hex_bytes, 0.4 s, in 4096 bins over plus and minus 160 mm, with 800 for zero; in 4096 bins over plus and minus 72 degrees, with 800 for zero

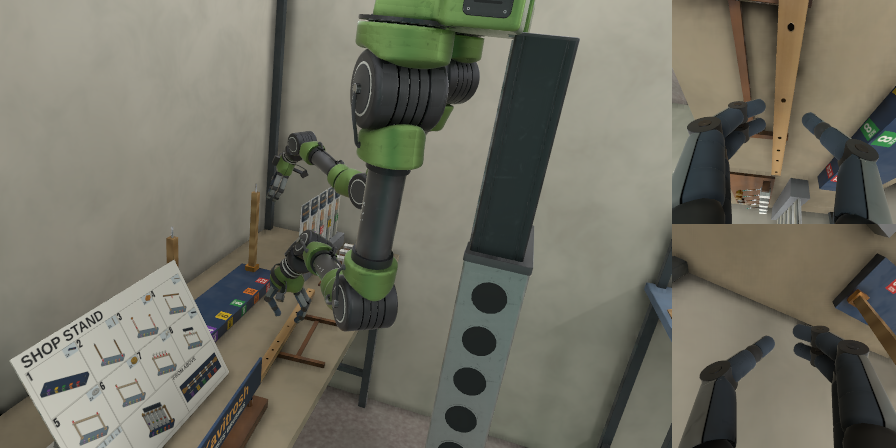R -168 556 1689, -36 93 -1, 22 7 -97, 20, tips 0 -19 145, 12 18 146, -12 18 146. L -56 726 1197, 8 98 18, -97 3 24, 40, tips 0 29 146, 12 -28 147, -12 -28 146. Base. Camera 794, 4 36 93, 99 -10 0

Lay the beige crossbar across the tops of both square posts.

800800800800800800D7680080080080080080080080080084E7F59207F4808802AF6800800800800800800800800800800800800
